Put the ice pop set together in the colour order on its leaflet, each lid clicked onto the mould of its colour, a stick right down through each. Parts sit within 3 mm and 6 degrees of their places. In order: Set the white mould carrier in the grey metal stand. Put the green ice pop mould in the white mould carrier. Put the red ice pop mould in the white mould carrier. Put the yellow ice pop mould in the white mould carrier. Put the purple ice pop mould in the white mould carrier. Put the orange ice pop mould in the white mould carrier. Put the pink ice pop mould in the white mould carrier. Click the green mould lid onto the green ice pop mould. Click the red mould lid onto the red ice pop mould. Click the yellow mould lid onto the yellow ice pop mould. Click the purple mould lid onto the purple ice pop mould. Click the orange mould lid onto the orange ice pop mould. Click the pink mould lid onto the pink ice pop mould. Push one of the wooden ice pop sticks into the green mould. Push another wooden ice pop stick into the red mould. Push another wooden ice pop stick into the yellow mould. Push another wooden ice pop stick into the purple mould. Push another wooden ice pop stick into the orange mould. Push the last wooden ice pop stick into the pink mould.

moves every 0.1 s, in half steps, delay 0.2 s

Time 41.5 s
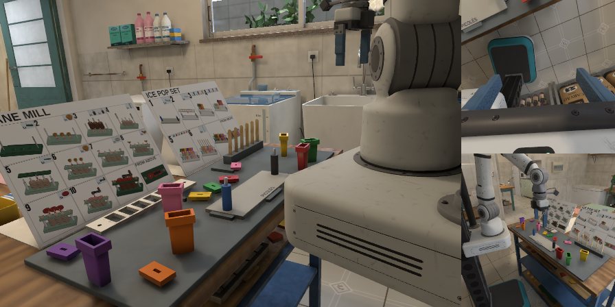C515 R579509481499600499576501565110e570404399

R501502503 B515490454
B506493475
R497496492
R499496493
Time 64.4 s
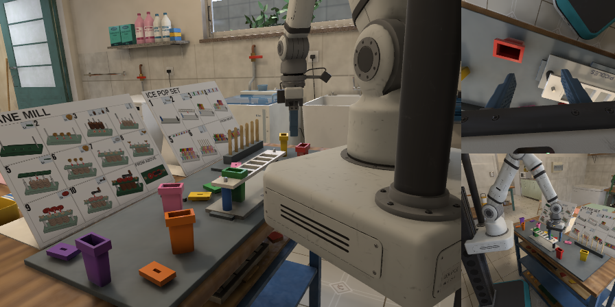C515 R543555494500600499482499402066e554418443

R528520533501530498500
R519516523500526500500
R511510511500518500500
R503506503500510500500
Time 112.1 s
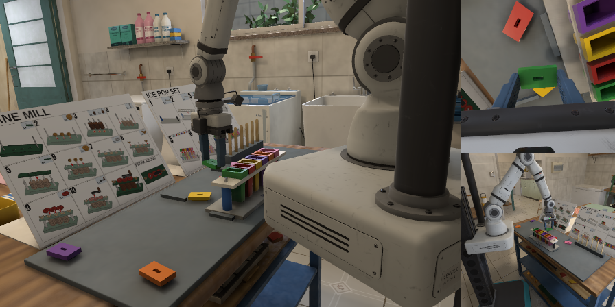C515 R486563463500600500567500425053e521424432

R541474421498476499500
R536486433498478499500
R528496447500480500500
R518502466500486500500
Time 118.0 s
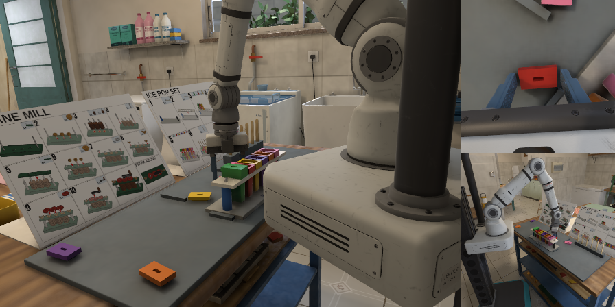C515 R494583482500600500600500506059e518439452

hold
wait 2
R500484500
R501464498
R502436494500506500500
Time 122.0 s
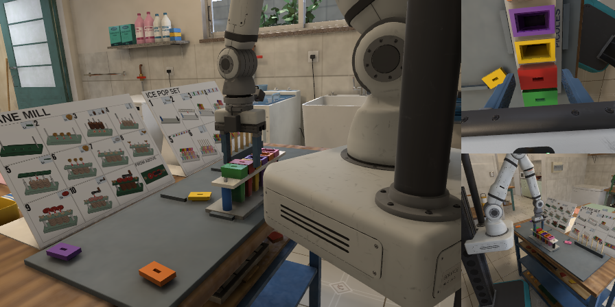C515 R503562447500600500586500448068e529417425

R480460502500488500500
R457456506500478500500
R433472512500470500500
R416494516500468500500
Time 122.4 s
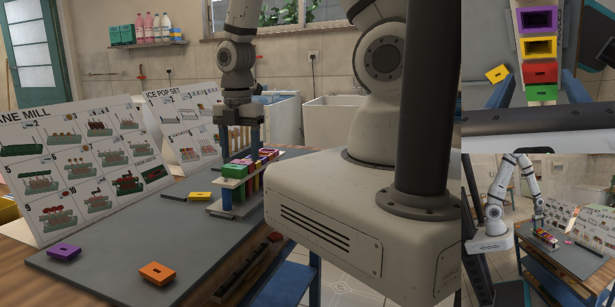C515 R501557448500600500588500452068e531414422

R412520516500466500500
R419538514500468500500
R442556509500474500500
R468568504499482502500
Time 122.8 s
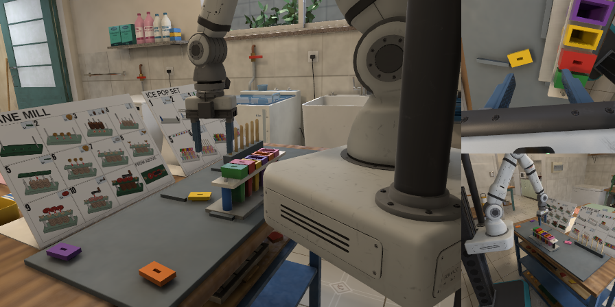C515 R485555451501600500597499474068e525417422

R488568502
R497560503
R500542500
R500526500
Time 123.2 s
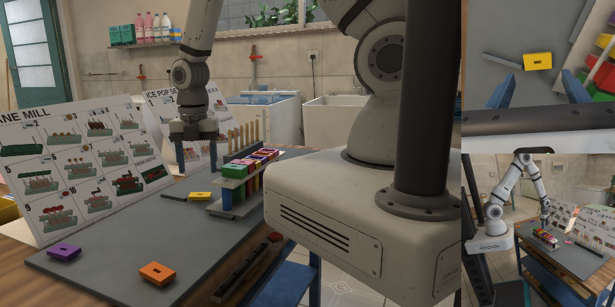C515 R476568452500600499599499488068e512427428

R503512499500498500500
hold
hold
hold
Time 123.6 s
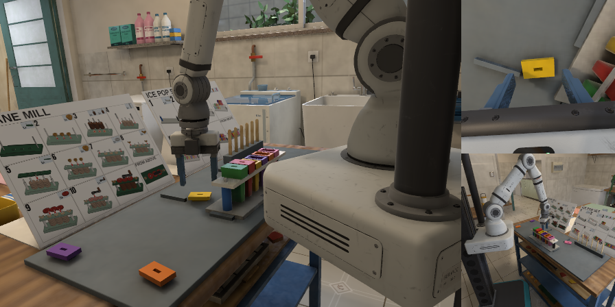C515 R476575452500600499599500488068e508431431

R500508500
R499520502
R499526502
R500528500
R500522500
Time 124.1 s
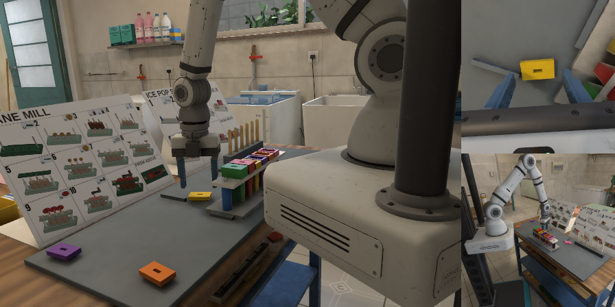C515 R476577452500600499599500489068e507433432

R500514500
hold
hold
R500498500502500501476
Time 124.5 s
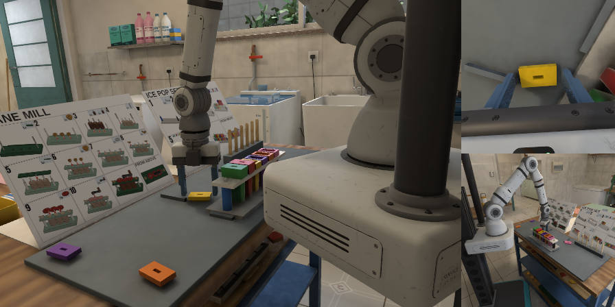C515 R476582452500600499599500489068e504436434

hold
R500500500500500500500
hold
hold
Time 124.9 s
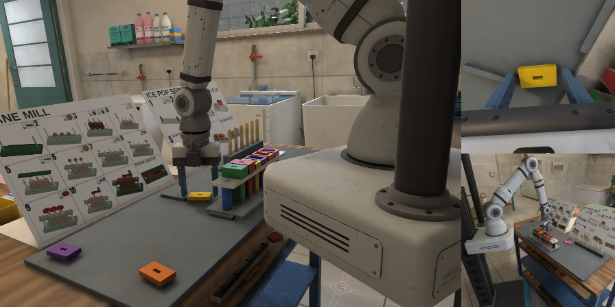C515 R476582452500600500599500488068e504436434

hold
hold
hold
R500486500
R500470500
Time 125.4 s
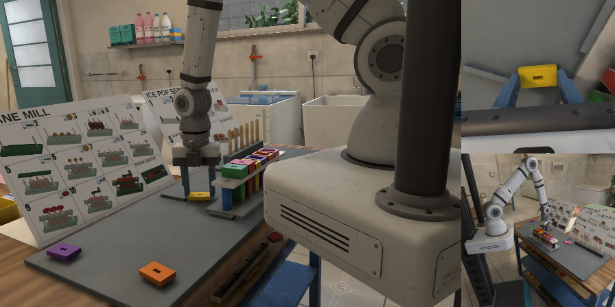C515 R476582452500600500599500488053e504436434

R501444498500502500500
R504422500500506500500
R523410503500512500500
R543412505500518500500
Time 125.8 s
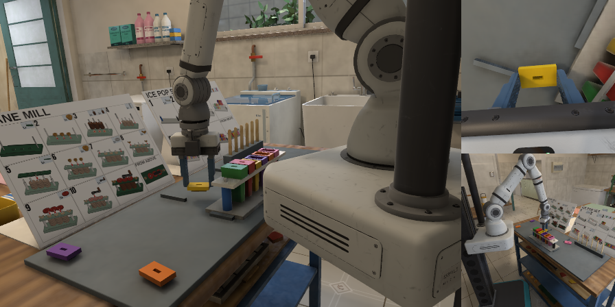C515 R476573452500600500599500487053e508432431

R565424505498522499500
R579440506498526499500
R589460508501530498500
R591476509501530498500
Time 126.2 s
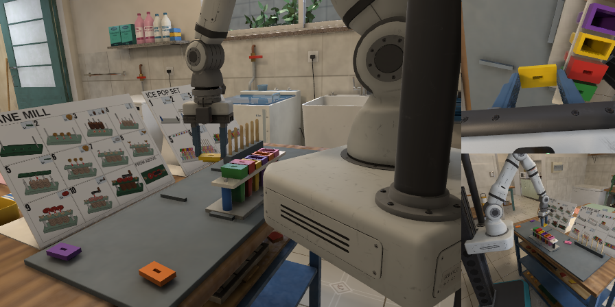C515 R487556453499600500596501473053e523419424

R578496506501526498500
R559510504499522497500
R535516504500516500500
R516514502500510500500
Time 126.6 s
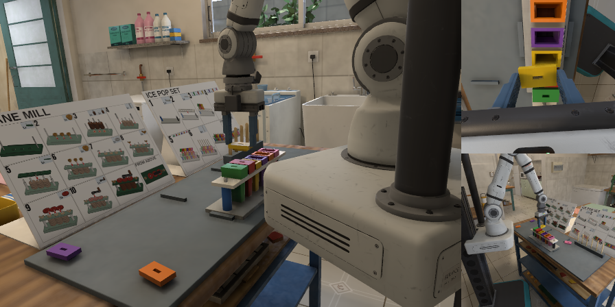C515 R505552455500600500589500454053e536412422

R504508500
hold
R500500500
hold
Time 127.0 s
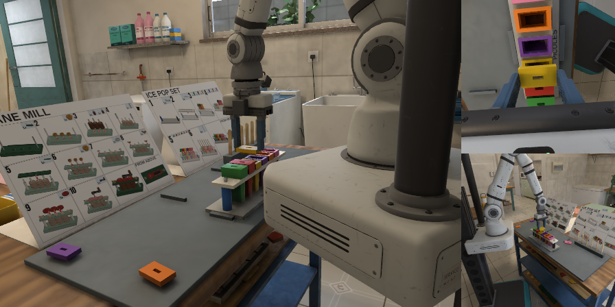C515 R508554455500600500586500448053e537413424

R500502500
R499510502
R500520504
R500528504
R499528502
R500524500
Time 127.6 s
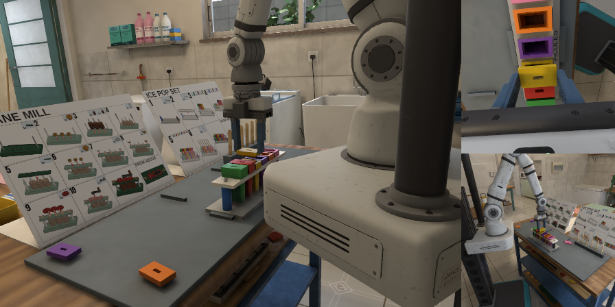C515 R508557456500600500586500449053e535414426

R500518500
R500516500
R500518500
hold
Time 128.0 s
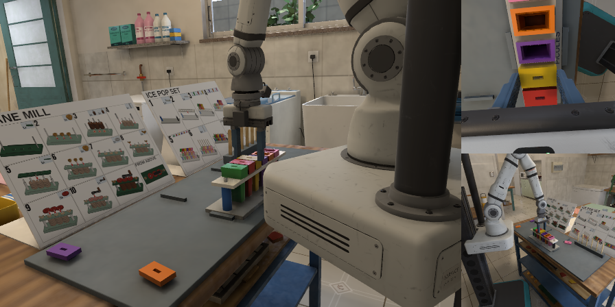C515 R508561456500600500586500448053e532416429

hold
R500508500
R500502500500502500515
hold
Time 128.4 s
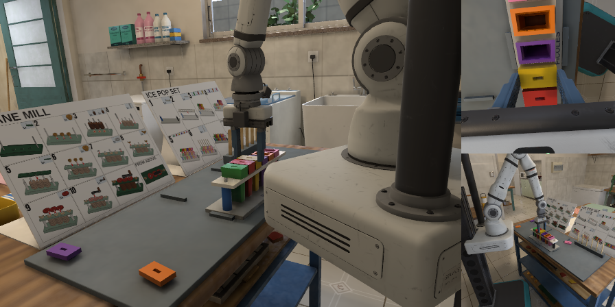C515 R508561456500600500586500448053e532417429

R500502500500500500500
hold
hold
hold
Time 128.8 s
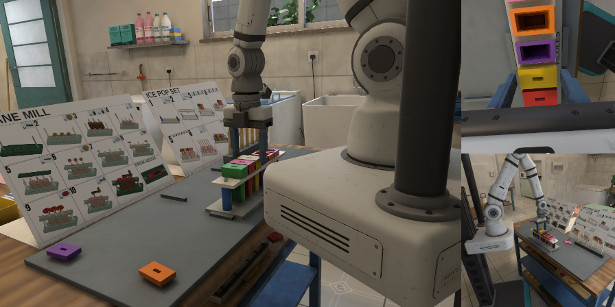C515 R508562456500600500585500448068e532417429

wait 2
R496486498
R490474492
R466472473500498500500
R440478456500496500500
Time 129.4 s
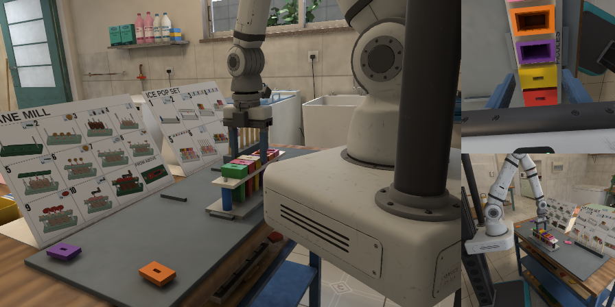C515 R508560456500600500585500448068e533416428

R420488446
R416498442500498500500
R413506439
R413510439497498501500
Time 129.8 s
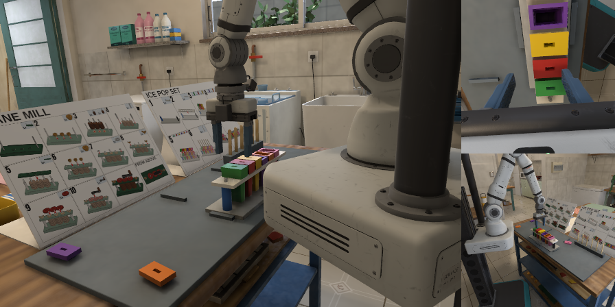C515 R496556447500600500586500450068e530414421

R413512439
R413514439499498502500
R413516439499496502500
R413518439
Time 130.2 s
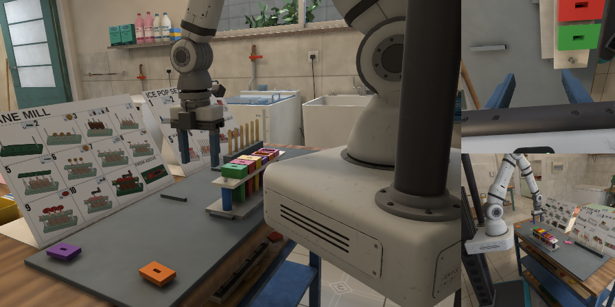C515 R478557434501600500587499451068e519418414

R415520439
R415520439500498500500
R412522440
R414524441499498502500
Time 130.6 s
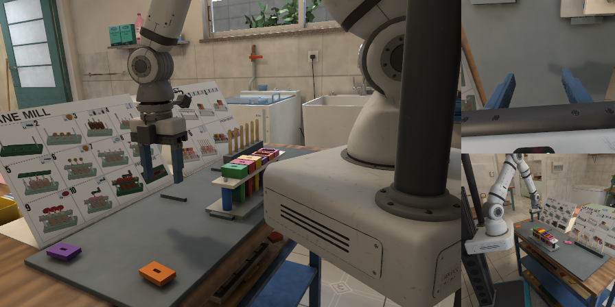C515 R459561421500600500588500452068e507424408

R416524442
R416524440499498502500
R416526440
R419528444500498500500
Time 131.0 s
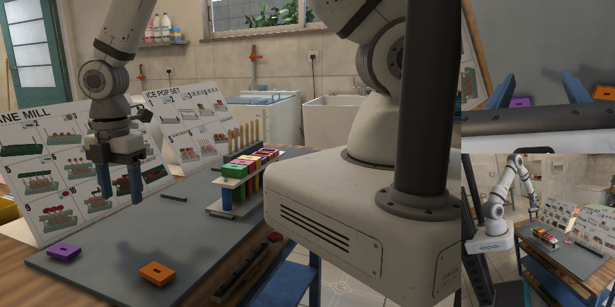C515 R441566408500600500588500453068e495432401

R431526452499496502500
R444524462
R465520475
R480514485500498500500
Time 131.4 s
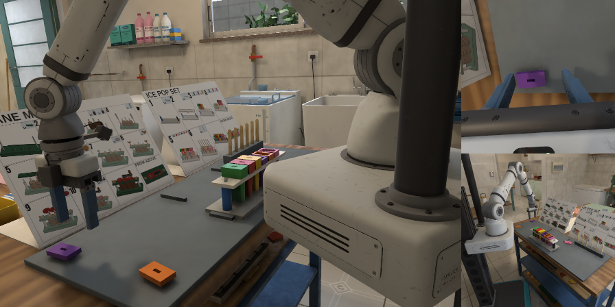C515 R424572396500600500589500455068e485443394

R491506494
R498502499
hold
hold
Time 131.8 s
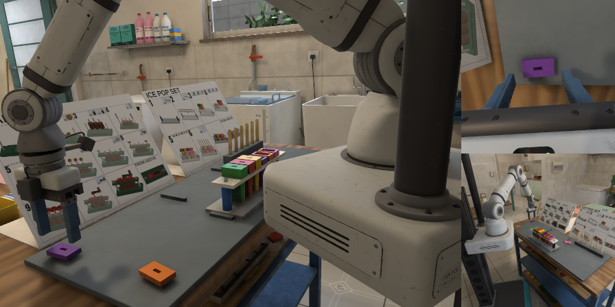C515 R418575392500600500590500456068e482448392

R501510503
R503522503
R503530503
R501532503
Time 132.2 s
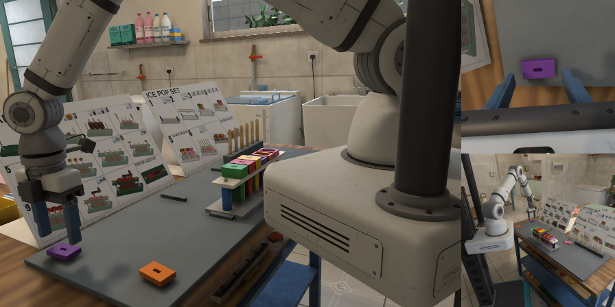C515 R419577392500600500590500456068e481449392

R500526500
R500516500
hold
hold
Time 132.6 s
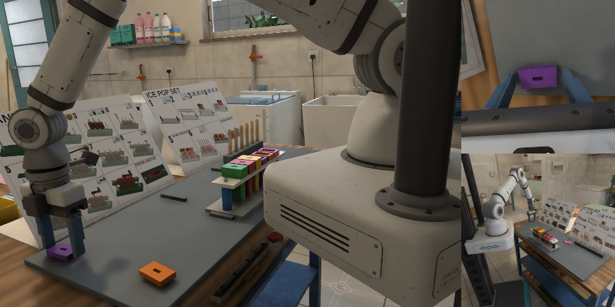C515 R419583393500600500590500456068e479453393

R500500500500500500476
hold
hold
hold
hold
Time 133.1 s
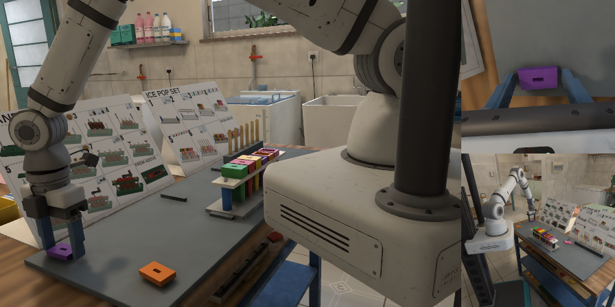C515 R419583393500600500590500456067e479453393

hold
hold
hold
R502486501
R507470505
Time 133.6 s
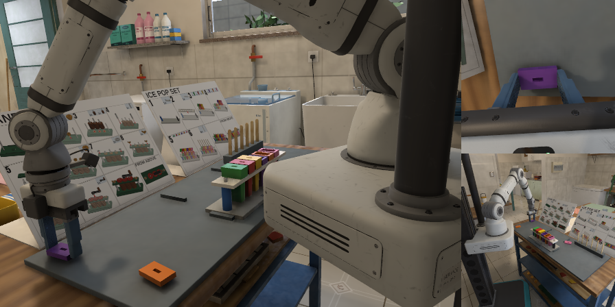C515 R419583393500600500590500456053e479453393

R525454519500502500500
R545444533
R563444547498502499500
R575452554498502499500
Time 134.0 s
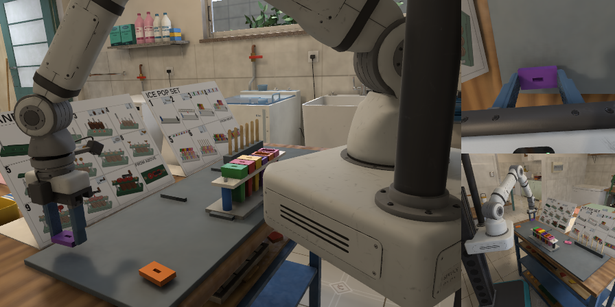C515 R422576395500600500590500456053e482448394

R580462558500502500500
R582466559501502498500
R584470560501502498500
R583474562501502498500
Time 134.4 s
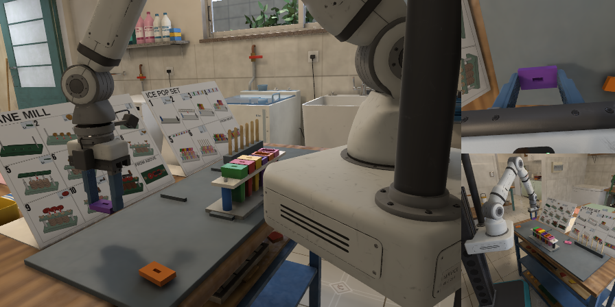C515 R438566407499600499589500454053e493435400

R583476562
R583478562501502498500
R583480562
R583480562500502500500
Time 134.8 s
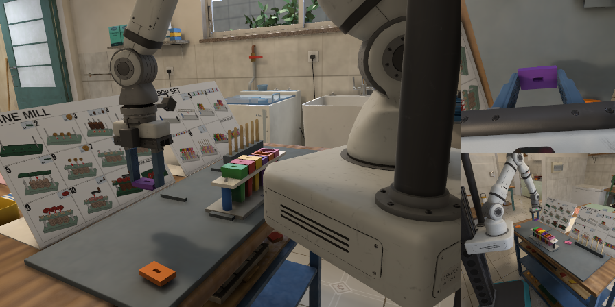C515 R456560421500600499588500453053e505425407

R585482562
R587484563503502499500
R585486562
R585488562501502498500
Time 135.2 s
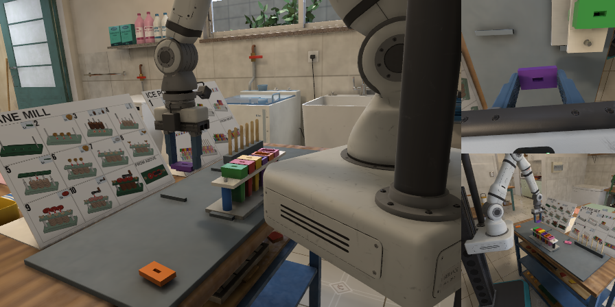C515 R474557434499600499588500452053e517419414

R584490564
R586490565501502498500
R584492564501504498500
R581496561
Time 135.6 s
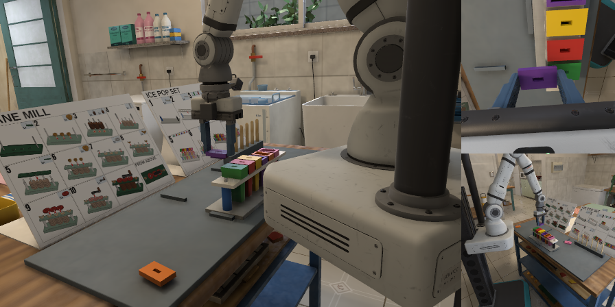C515 R492554448500600499587500451053e528415419

R571502555
R558506543503502499500
R538510528
R520510515
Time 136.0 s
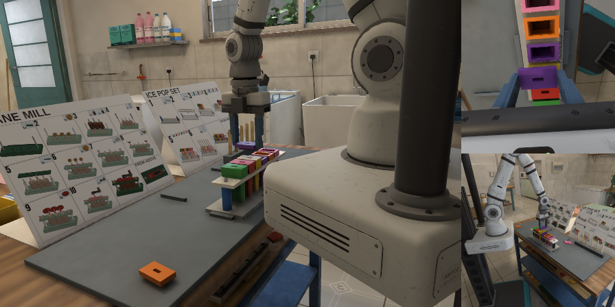C515 R509554460500600499586500449053e537413425

R506506507
R501502503
hold
hold
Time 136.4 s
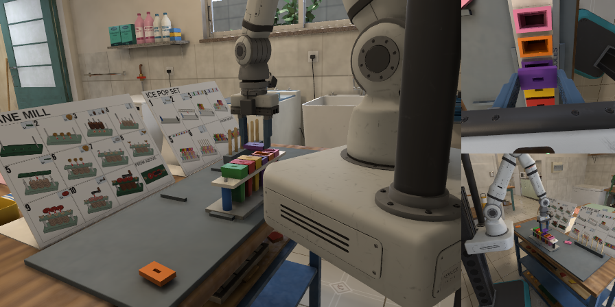C515 R513555463500600500586500449053e539414428

R499510502
R499520502500502500500
R499528502
R499528502
R500524500
